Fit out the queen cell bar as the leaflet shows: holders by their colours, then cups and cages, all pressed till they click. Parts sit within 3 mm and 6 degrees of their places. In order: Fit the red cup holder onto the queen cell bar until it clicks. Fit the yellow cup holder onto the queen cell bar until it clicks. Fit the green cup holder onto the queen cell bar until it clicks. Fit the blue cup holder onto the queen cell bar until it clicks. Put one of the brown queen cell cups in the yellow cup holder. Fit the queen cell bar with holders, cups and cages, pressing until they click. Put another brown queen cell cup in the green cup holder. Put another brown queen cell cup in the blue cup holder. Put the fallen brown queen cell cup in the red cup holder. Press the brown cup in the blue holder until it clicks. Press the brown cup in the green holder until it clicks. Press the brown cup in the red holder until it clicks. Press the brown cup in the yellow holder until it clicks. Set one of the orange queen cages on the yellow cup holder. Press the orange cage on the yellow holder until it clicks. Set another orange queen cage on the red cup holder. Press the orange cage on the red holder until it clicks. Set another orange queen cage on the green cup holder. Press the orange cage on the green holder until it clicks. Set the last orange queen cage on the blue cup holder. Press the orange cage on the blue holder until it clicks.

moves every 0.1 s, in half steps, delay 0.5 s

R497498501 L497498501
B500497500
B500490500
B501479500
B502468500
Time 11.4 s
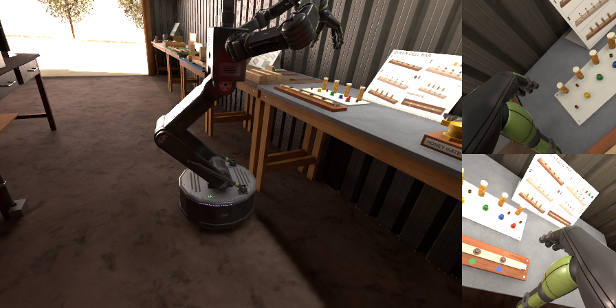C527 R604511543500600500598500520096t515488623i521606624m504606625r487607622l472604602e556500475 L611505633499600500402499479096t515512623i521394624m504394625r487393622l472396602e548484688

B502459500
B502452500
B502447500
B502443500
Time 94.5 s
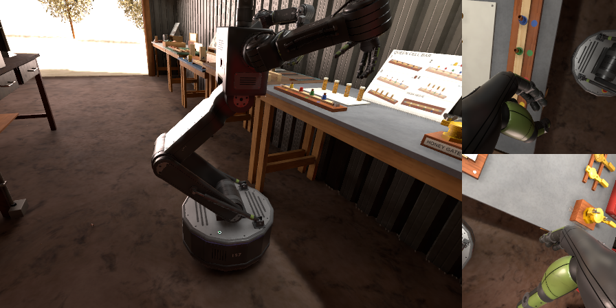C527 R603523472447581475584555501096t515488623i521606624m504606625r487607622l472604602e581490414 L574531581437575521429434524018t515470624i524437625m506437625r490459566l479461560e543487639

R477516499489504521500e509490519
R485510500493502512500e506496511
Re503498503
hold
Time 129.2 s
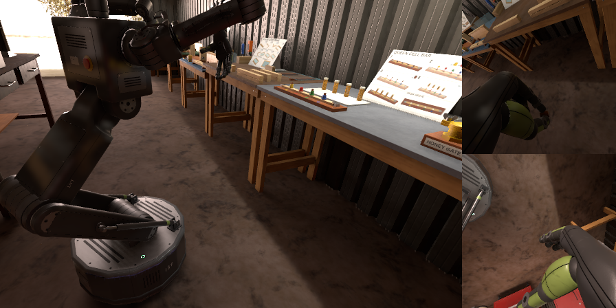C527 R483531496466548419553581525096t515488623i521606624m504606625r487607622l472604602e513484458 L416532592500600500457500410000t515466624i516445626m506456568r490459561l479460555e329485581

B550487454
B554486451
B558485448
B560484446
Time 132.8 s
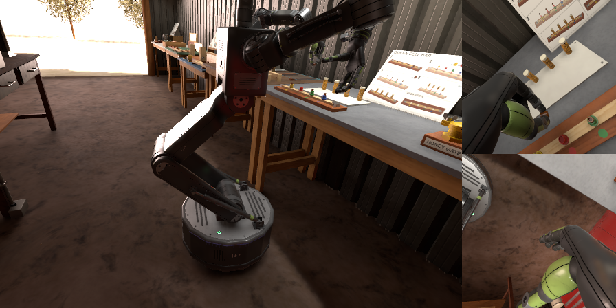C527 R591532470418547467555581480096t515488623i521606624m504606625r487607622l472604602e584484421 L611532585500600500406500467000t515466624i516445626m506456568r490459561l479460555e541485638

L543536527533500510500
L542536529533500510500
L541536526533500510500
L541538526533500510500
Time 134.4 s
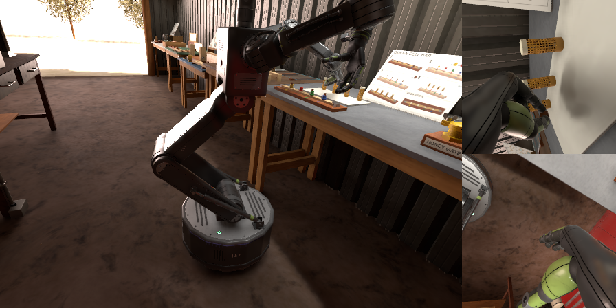C527 R591532469418547467555581480096t515488623i521606624m504606625r487607622l472604602e584484421 L644564609475562574406502467000t515466624i516445626m506456568r490459561l479460555e578499606

hold
hold
L495498502
hold
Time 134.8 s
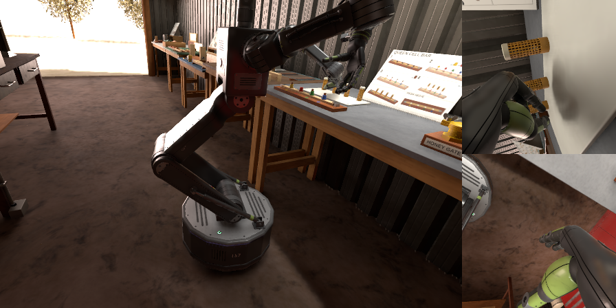C527 R591532469418547467555581480096t515488623i521606624m504606625r487607622l472604602e584484421 L645568609474556579406503467000t515466624i516445626m506456568r490459561l479460555e580504603

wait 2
L499508502t501496499i500503499
L499518502t501497499i500502499m500500501r500499500
L497520501r500500501
L497516501m500500501l500500501
L498512499t500498499m500500501r500500501
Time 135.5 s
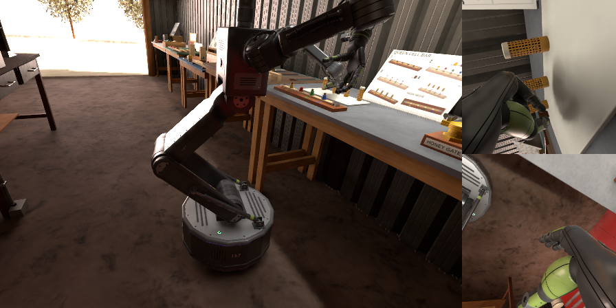C527 R591532469418547467555581480096t515488623i521606624m504606625r487607622l472604602e584484421 L645568609474556579406503467000t515466624i516445626m506456568r490459561l479460555e580504604

L498506499m500500501
L497502501m500500501r500500501
L497500501
L497500501m500500501l500500501
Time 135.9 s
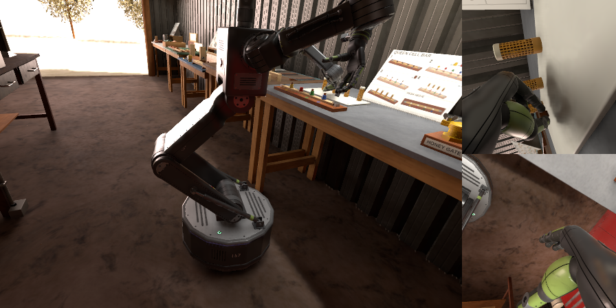C527 R591532469418547467555581480096t515488623i521606624m504606625r487607622l472604602e584484421 L645572609474556579406503467001t515466624i516444626m506456569r490459561l479460555e580506603

Lt500498500i500502500
Lt500499500i500501500l501500500
Lt500501500i500499500m500500499l500500499
Lt500503500i500497500
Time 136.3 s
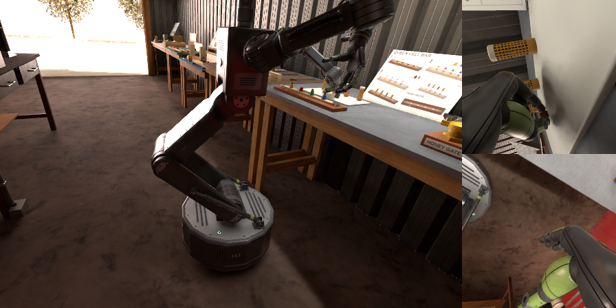C527 R591532469418547467555581480096t515488623i521606624m504606625r487607622l472604602e584484421 L645574609474556579406503467001t515467624i516444625m506456570r490459562l479460556e580507603

Lt500505500i499495500
Lt500512500i499485499m500500502r500500501l500500501
Lt500508500r500500502l501501502
Li500491500m500500502l501501503
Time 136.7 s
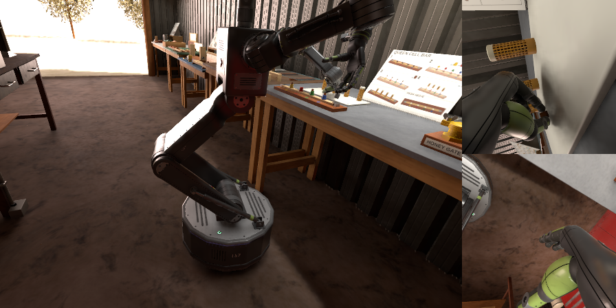C527 R591532469418547467555581480096t515488623i521606624m504606625r487607622l472604602e584484421 L645574609474556579406503467002t515467624i516444626m506456571r490459562l479460557e580507603

Lm500500502r500500502l500500502
Lm500500502
Ll500500501
Lr500500501
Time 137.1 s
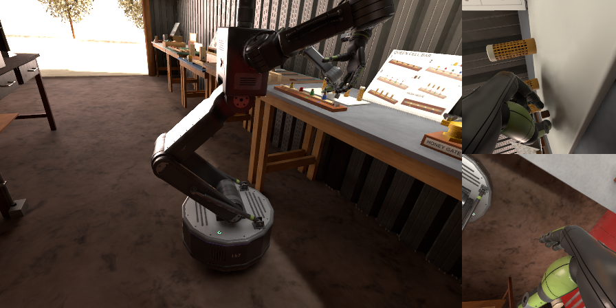C527 R591532469418547467555581480096t515488623i521606624m504606625r487607622l472604602e584484421 L645574609474556579406503467015t515475624i515434625m506456571r490459563l478460557e580507603

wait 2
L497480501
L497464501498500499500
L497462501493502497500
L497470503486502496500
L496472505477502492500
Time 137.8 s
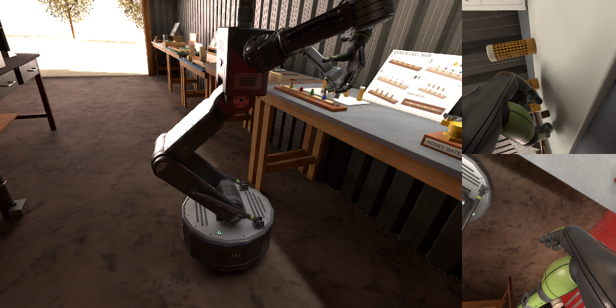C527 R591532469418547467555581480096t515488623i521606624m504606625r487607622l472604602e584484421 L645574609474556579406503467020t515478624i515428626m506456574r490459566l479461560e580507603

L494474504470502489500
L492476503468504488500
L492476503467504490500
L492476503467504490500
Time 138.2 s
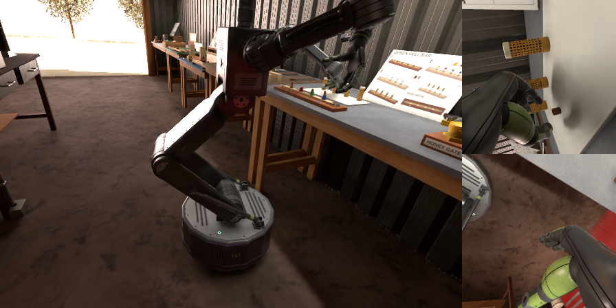C527 R591532469418547467555581480096t515488623i521606624m504606625r487607622l472604602e584484421 L645568609476559577405503468020t515478624i515428626m506456574r490459566l479461560e579503605

L492476503466504488500
L490478502466504488500
L486480503467504490500
L486480503467504490500
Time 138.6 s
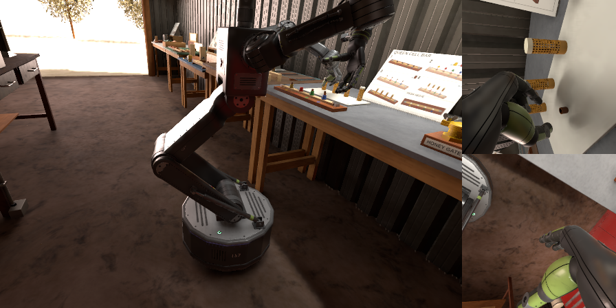C527 R591532469418547467555581480096t515488623i521606624m504606625r487607622l472604602e584484421 L644563609482576563405503470020t515478624i515428626m506456574r490459566l479461560e573498614

L486480503468502488500
L484482502468502488500
L485484500467504490500
L485486500467504490500
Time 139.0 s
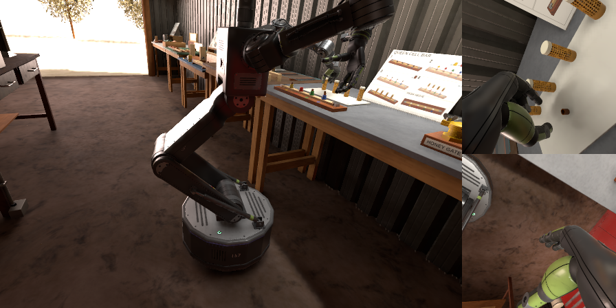C527 R591532469418547467555581480096t515488623i521606624m504606625r487607622l472604602e584484421 L643559609491590542404503472020t515478624i515428626m506456574r490459566l479461560e564497625

L484488502470504489500
L489490500481502494500
L496494500
hold
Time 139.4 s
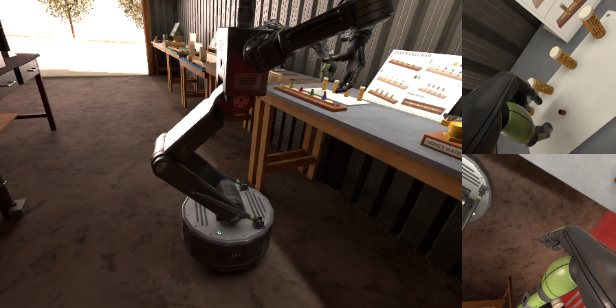C527 R591532470418547467555581480096t515488623i521606624m504606625r487607622l472604602e584484421 L640556609499598519404505473020t515478624i515428626m506456574r490459566l479461560e555498635

hold
hold
hold
Lt500501500i500499500m500500501
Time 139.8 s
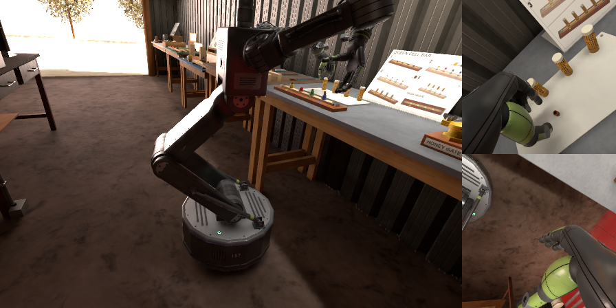C527 R591532470418547467555581480096t515488623i521606624m504606625r487607622l472604602e584484421 L638554608505600501404505474020t515478624i515428626m506456574r490459566l479461560e546501642

Lt500508502i501490502m499499512
Lt500520502i502480501m498490532
Lt500528499i505474499m498461546
Lt500525497i506479498m500440536
Li506486497m502452517
Lm502473502
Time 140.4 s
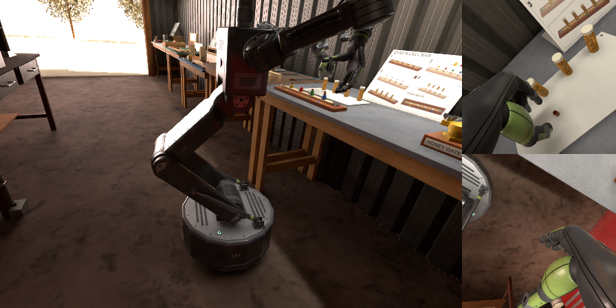C527 R591532470418547467555581480096t515488623i521606624m504606625r487607622l472604602e584484421 L638554608505600501404505474021t515478624i516427626m506457575r490459566l479461560e546501642

hold
hold
hold
L502494501t500489501i500517501m500512499
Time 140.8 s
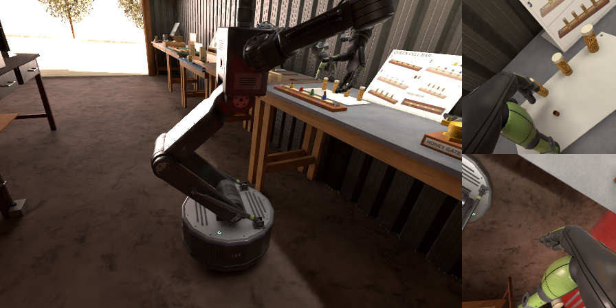C527 R591532470418547467555581480096t515488623i521606624m504606625r487607622l472604602e584484421 L638554608505600501404505474090t515509624i521398625m504409626r490459566l479461560e546501642

L504494502
L507504503t500486501i500514501m500512500
L511516505500502500500t500488500i500513500m500513500
L511522505t500488500i500513500m500512500
L511522505501504498500t500488500i500511500m500512500
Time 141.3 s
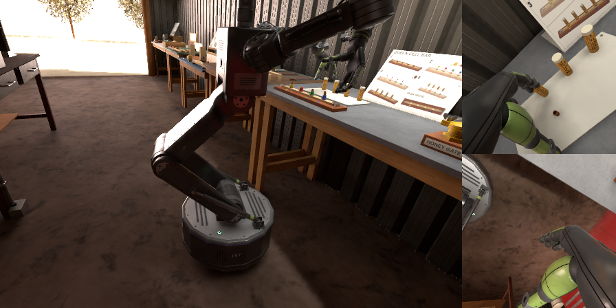C527 R591532470418547467555581480096t515488623i521606624m504606625r487607622l472604602e584484421 L638554608505600501404505474096t515512623i524394624m506393626r490459566l479461560e546501642

L508522506t500489500i500512500m500512500
L506524502500502500500t500490500i500512500m500512500
L504524502500502500500t500491500i500508500m500512500
L502520501498504499500t500490500i500506500m500511500
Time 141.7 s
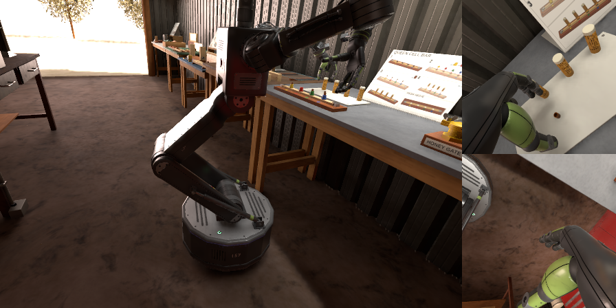C527 R591532470418547467555581480096t515488623i521606624m504606625r487607622l472604602e584484421 L640555609505600501403505475069t515496625i524415626m506410625r490459566l479461560e547502641

Lt500491500i500503500m500505500
Lt500495500m500503500
L498496499i500501500
Lt500499500m500502500r500500499l500500499
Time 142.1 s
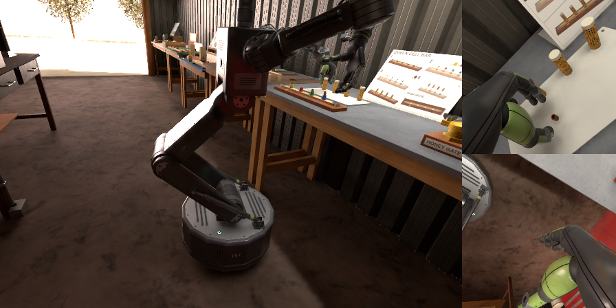C527 R591532470418547467555581480096t515488623i521606624m504606625r487607622l472604602e584484421 L642561610505600501403505477038t515482625i524431626m506426625r490459566l479461560e549504641

L498498499t500498500m500501500r500501500l501500500
hold
hold
L499498497
